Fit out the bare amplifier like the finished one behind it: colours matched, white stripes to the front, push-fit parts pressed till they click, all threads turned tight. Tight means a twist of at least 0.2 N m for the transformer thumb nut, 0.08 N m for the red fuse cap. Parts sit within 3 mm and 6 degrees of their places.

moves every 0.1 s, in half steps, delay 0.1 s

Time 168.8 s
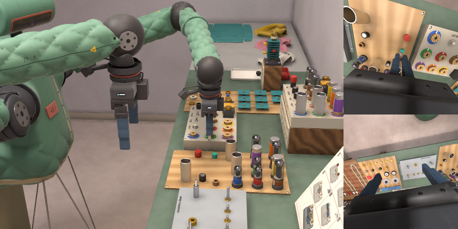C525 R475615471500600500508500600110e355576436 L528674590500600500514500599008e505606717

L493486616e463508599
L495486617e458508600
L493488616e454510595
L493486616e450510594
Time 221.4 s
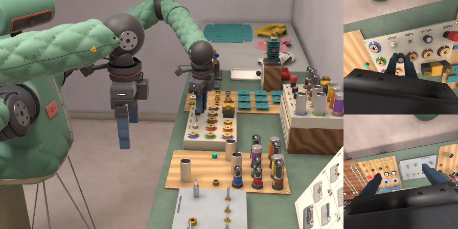C525 R475615471500600500508500600110e355577435 L523677636500600500550500587020e485605755

L484534540500492500500e485522528
L493532517
L498518503
L499508502
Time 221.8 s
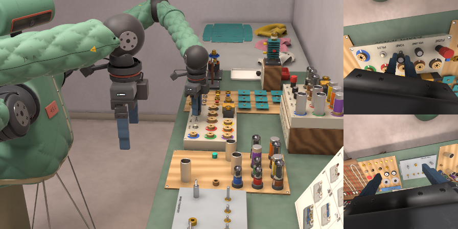C525 R476615471500600500508500600110e355577435 L521683641500600500546500589020e482608759

hold
hold
hold
hold
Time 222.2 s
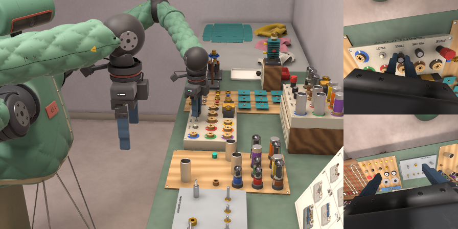C525 R475615471500600500508500600110e355577435 L521684641500600500546500589020e482609760

L500500500
L500504500
L499508502
L496512502
L496516502
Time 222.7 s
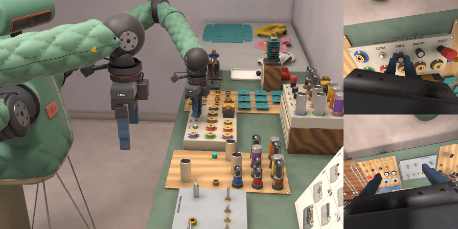C525 R476615471500600500508500600110e355577435 L521685641500600500547500589020e483609759

L496522502
hold
hold
hold
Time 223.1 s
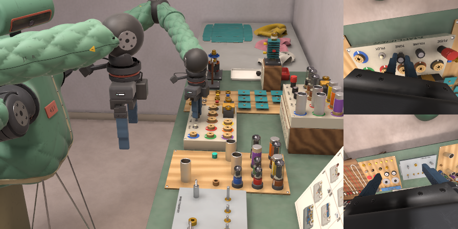C525 R475615471500600500508500600110e355576435 L521685641501600500547499589020e483610759

hold
L496508502
L496494502
L496492502
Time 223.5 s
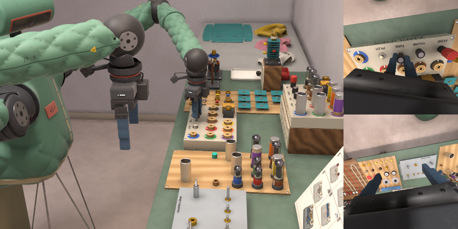C525 R476615471500600500508500600110e355577436 L521685641500600500547500589020e483610759

hold
L496500502
L497510500e507502493
L499518502e509504491
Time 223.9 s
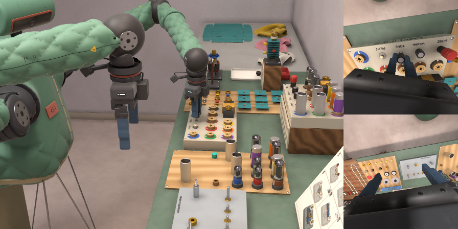C525 R475615471500600500508500600110e355577435 L521686641500600500547500589020e483610759

L499516502
L499512502
hold
hold
L499510502
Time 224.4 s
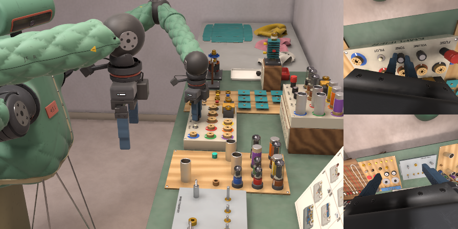C525 R475615471500600500508500600110e355577435 L521688641500600500547500589020e483610759

L499520502
L499526502
L499532502
hold
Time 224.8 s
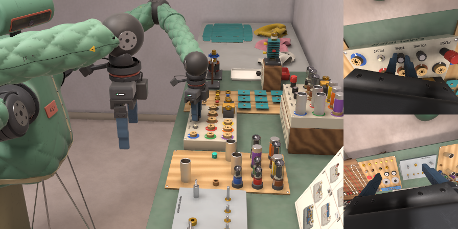C525 R475615471500600500508500600110e355576435 L521688641501600500547500589020e483611759

hold
hold
hold
L499516502
L499504502
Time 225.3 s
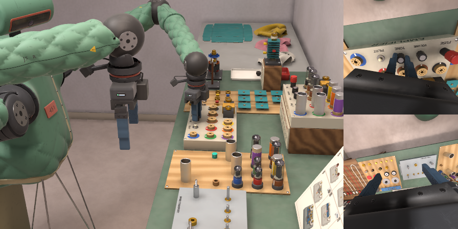C525 R475615471500600500508500600110e356576436 L521688641501600500547500588020e483611759

L499498502
L498492499
hold
hold
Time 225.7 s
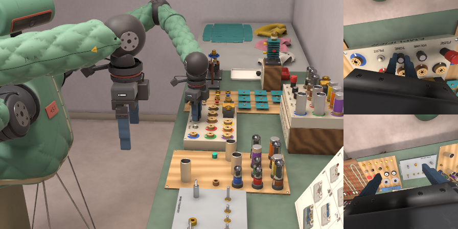C525 R476615471500600500508500600110e355577435 L521688641500600500547500589020e483611759

hold
hold
L500492500499500502512
hold
hold
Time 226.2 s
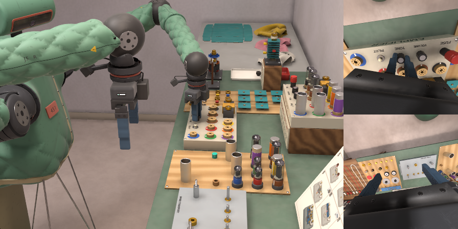C525 R475615471500600500508500600110e355577435 L521688641500600500547500588029e483611759

hold
L498494503
L497470500e500486497
L499444494e500472490
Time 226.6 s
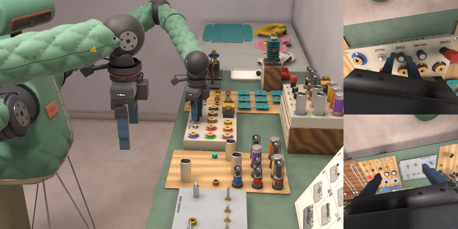C525 R476615471500600500508500600110e355577435 L521686641500600500547500588032e483610759

L505434469500498497500
L510444441500496500500
L519458412500496500500
L521476399500496500500e558478402
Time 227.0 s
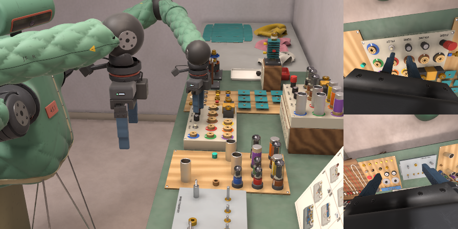C525 R475615471500600500508500600110e355577435 L523674629500600500545500589032e488603750

L522484393500494500500e558476392
L522484390500494500500e556482388
L520488394498496499500e551492391
L521494395498496499500e547498393
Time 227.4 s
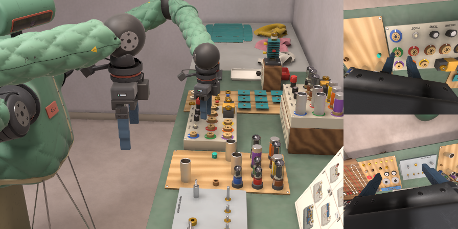C525 R476615471500600500508500600110e355576436 L528672607500600500541500591032e499599728

L521502399498494499500e542504393
L519512405e538512399
L512522435
L506528465498498499500
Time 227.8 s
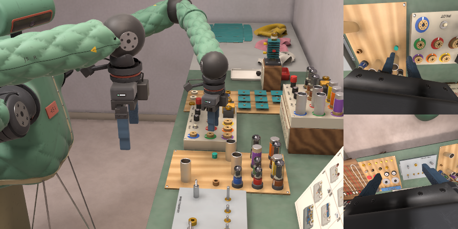C525 R476615471500600500508500600110e355576436 L532674588500600500539500592032e506599710

L500522493
L499512502
L498504503
hold
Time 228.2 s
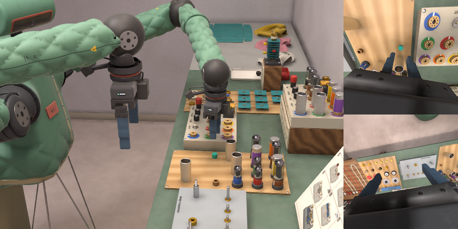C525 R475615471500600500508500600110e355576436 L533678586500600500538500592032e507601709

L499498502
hold
hold
hold
hold
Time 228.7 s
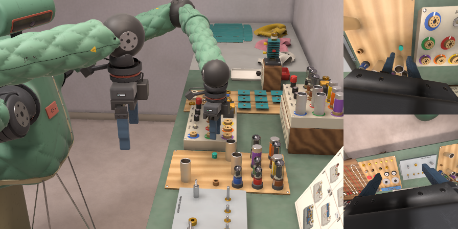C525 R475615471500600500508500600110e355576436 L533678586500600500538500592032e507601709

L498498503
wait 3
L497524500
L497552500
L497578500e517544483
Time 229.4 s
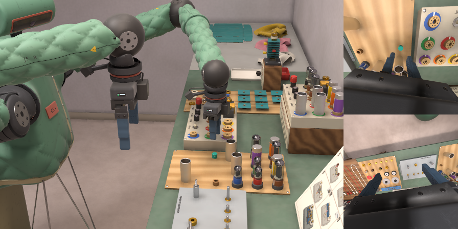C525 R475615471500600500508500600110e355576436 L532681586500600500538500592032e508604708

L499578502e516540482
L498564503e512534487
L498540503
L497514500
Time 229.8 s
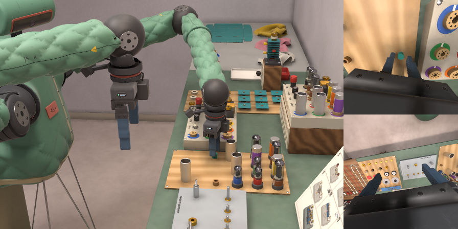C525 R476615471500600500508500600110e355576436 L533696587500600500538500592032e510610707

L497504500
hold
hold
hold
hold
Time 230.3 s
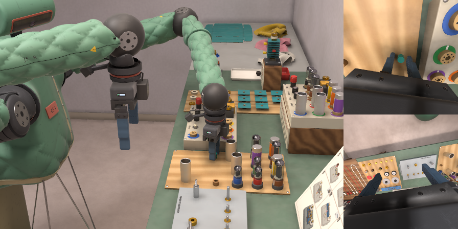C525 R476615471500600500508500600110e355576436 L532698586500600500538500592032e510611707

L500496500
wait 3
L499498502500500500468
hold
hold
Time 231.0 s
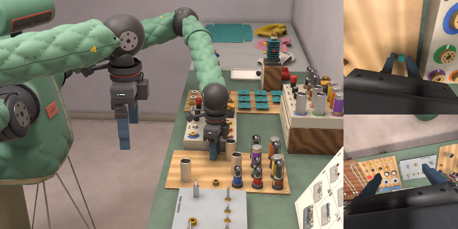C525 R475615471500600500508500600110e355576436 L533698586500600500538500592030e510611707

hold
hold
hold
L497482505
L495454511
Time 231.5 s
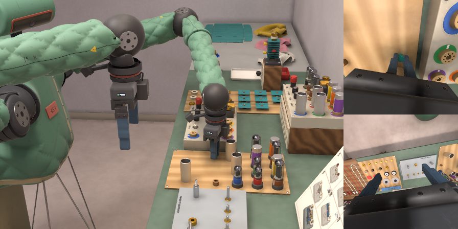C525 R476615471500600500508500600110e355576436 L533697586500600500538500592016e510610707

L488430531500496500500
L478424558500490500500
L471432582500484500500e468466573
L467448597500482500500e461470585
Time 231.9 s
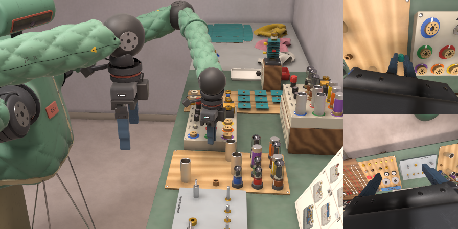C525 R475615471500600500508500600110e355576436 L529683596501600500532500595016e504603719

L465462603502480501500e459482589
L465474608502480501500e454492595
L465486603500482500500e453500589
L467500594500484500500e457508580
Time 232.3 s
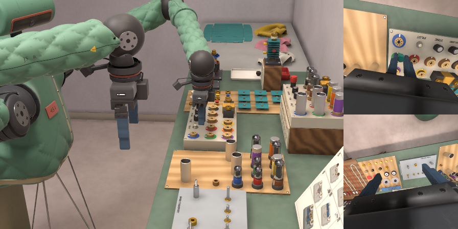C525 R475615471500600500508500600110e355577436 L522678617501600500519500598016e494600739

L474516570502488501500e473516555
L485528538502492501500e491520526
L495530514e505518503
L498522503
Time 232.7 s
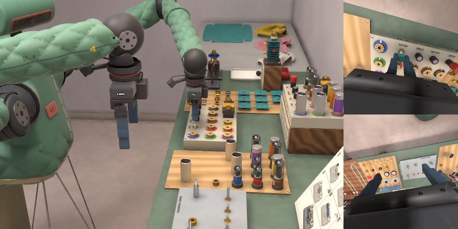C525 R475615471500600500508500600110e355577435 L519683627500600500513500599016e490603747

L499510502
hold
hold
hold
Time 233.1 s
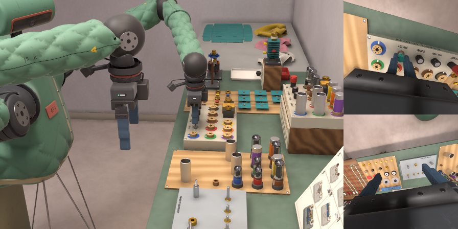C525 R475615471500600500508500600110e355576435 L519684627500600500513500599016e490603747

hold
hold
L499502502
L499508502
L499512502
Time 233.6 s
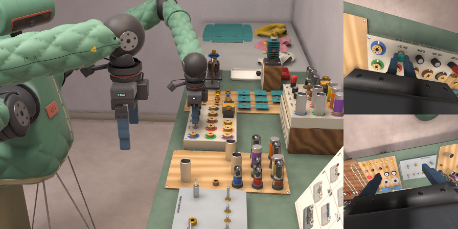C525 R475615471500600500508500600110e355576435 L519685627500600500513500599016e490604747

L499514502
L499514502
L499512502
hold
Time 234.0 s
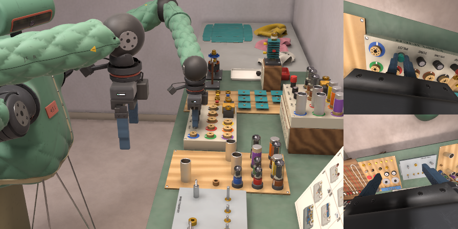C525 R475615471500600500508500600110e355576435 L519688627500600500513499599016e491605747

hold
L499510502
L499518502
L499524502
L499530502
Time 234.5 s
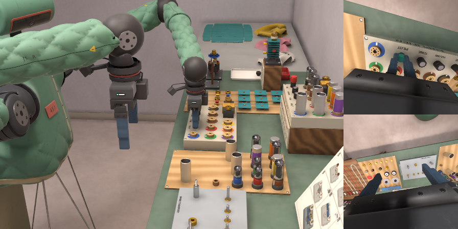C525 R475615471500600500508500600110e355576435 L519688627501600501513499599016e491606747

L497530500
hold
hold
L497530500499500502500
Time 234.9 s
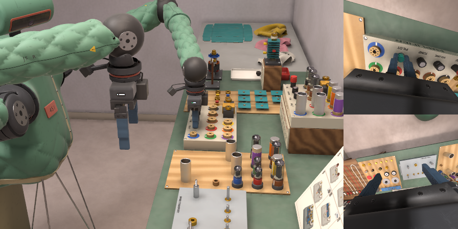C525 R475615471500600500508500600110e356576435 L519689627501600501513499599016e491606747

L497526500
L497516500e506504492
L497504500
L497496500
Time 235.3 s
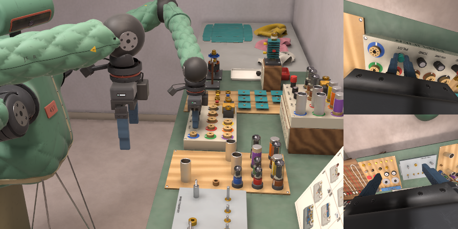C525 R476615471500600500508500600110e356576436 L519689627500600500513500599016e491605746

L497492500
hold
hold
hold
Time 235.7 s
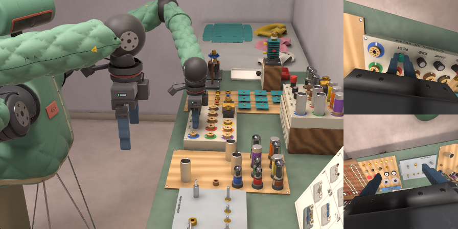C525 R476615471500600500508500600110e355577435 L519689627500600501513500599016e491605747

hold
L498492499498500499525
hold
hold
hold
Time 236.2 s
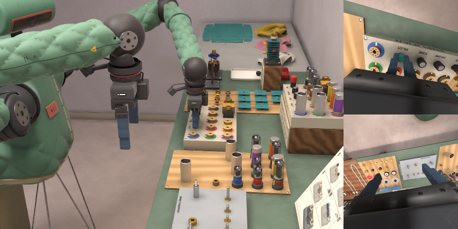C525 R475615471500600500508500600110e355577435 L519688627500600500513500599036e491605747

L499494502
L502470501
L506444495500498500500
L523428472500494500500e510468465
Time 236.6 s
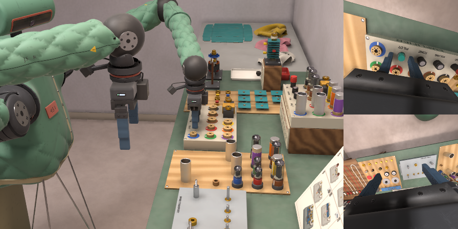C525 R476615471500600500508500600110e355576435 L519684626500600500513500599041e490603747

L541434446500490500500e525466437
L556448425500486500500e538474419
L564462418500482500500e544484408
L569474414500482500500e545490399
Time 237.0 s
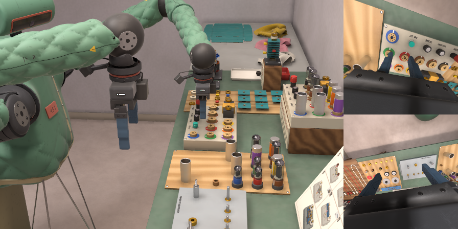C525 R475615471500600500508500600110e355576435 L528672614500600500505500600041e496597732

L570480412500482500500e543496395
L569482414498482499500e540500396
L569484414498482499500e537506396
L571484411500482497500e535506390
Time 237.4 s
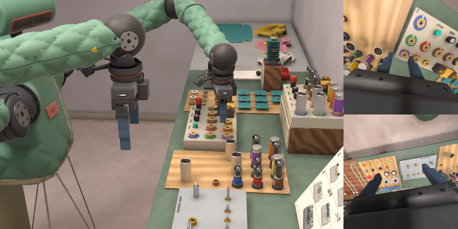C525 R476615471500600500508500600110e355576436 L543668597499600500492500600041e504595712

L570488412500482497500e532512387
L570486412498482499500e527512387
L570486412498482499500
L571486411500482497500
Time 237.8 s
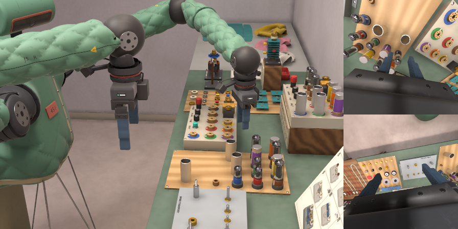C525 R476615471500600500508500600110e355576436 L558666578499600500479500598041e509596691

L571492411500482497500
L568502416500482497500
L562514421498484499500
L544524445498488499500
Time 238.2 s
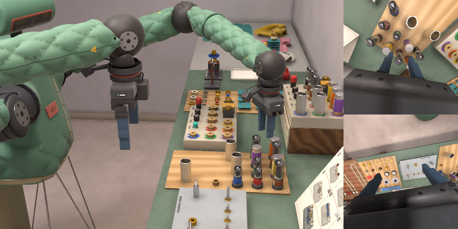C525 R476615471500600500508500600110e355576436 L573666560500600500467500594041e511601668

L524528473
L509520494500498497500
L500514500
hold
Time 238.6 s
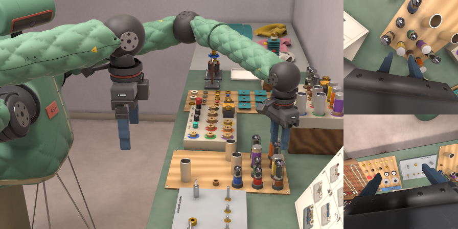C525 R476615471500600500508500600110e355576436 L578671554500600500463500593041e512605663

hold
hold
hold
L498520506e503516482
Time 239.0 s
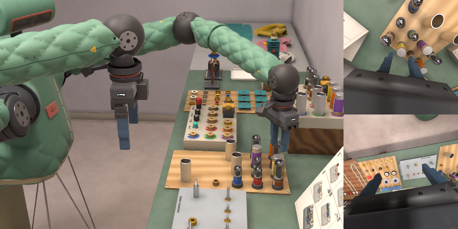C525 R475615471500600500508500600110e355576436 L578672553500600500463500593041e512605662

L498542506
L499560504
L499562502
L499550502
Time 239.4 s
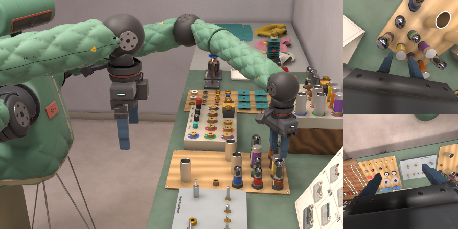C525 R475615471500600500508500600110e355576436 L578681554500600500463500593041e513610662

L496532502
L498510503
hold
hold
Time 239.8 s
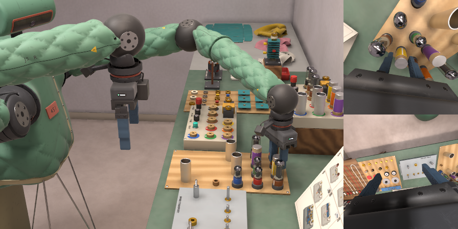C525 R475615471500600500508500600110e355576436 L578687554500600500463500593041e514612663

hold
L499496502500500500460
hold
hold
hold
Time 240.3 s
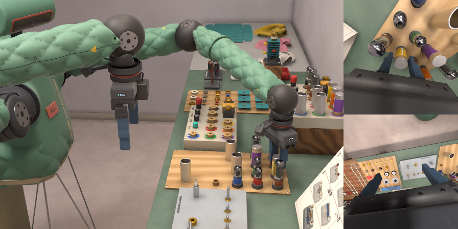C525 R476615471500600500508500600110e355576436 L578687554500600500463500593031e514612663

hold
hold
L498492503
L498466503
L498434503
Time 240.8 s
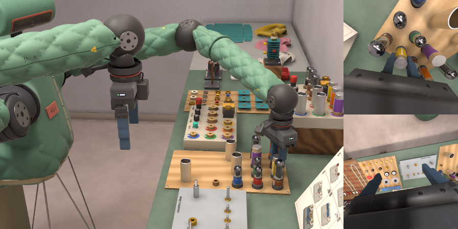C525 R476615471500600500508500600110e355576436 L578686554500600500463500593029e513611663

L498404503
L494394508e488458486
L489400526500504500500
L482416549500510500500
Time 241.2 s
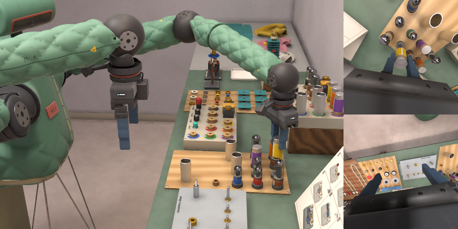C525 R475615471500600500508500600110e355576436 L577666556500600500464500593029e511601665

L474450575500514500500
L467480594500516500500
L463498604499518502500
L462504608500520503500e492498597
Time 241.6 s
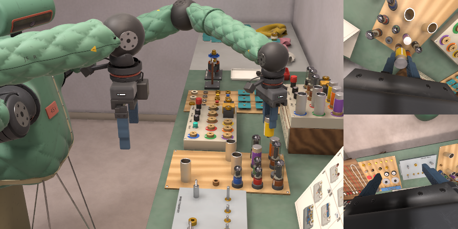C525 R476615471500600500508500600110e355576436 L571660573501600499475501597029e509596685

L461506605502520501500e490502593
L460506607502518501500e486506596
L460506607500518500500e482510598
L460504607500520500500e478512595
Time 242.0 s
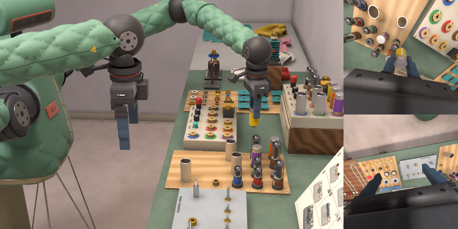C525 R475615471500600500508500600110e355577436 L563662595501600500488500599029e505595708

L461504605502520501500e476514591
L462508608500520503500e474516592
L461512605500518503500e470518589
L461516605500518500500e466524592
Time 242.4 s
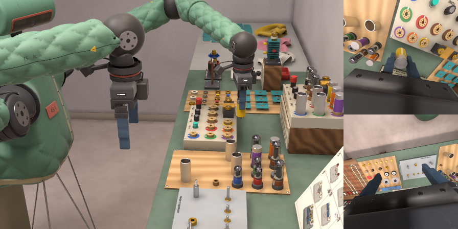C525 R476615471500600500508500600110e355576435 L555664617500600500502500600029e498597729

L464526595500518500500e468526578
L470536587500516500500e472528566
L480538555502510501500
L491534526
